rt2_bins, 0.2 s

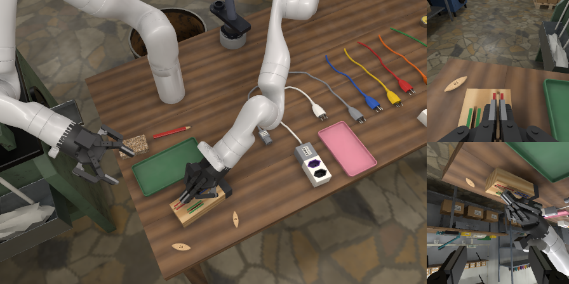R 318 -626 1064, 73 43 -53, -50 86 0, 73. L 432 -523 921, -4 -82 -57, -100 4 1, 3. Camera 778 -645 1819, -42 27 -87, 62 78 -5

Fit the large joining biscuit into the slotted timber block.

0 128 128 128 128 128 128 38 128 128 129 127 128 128 198
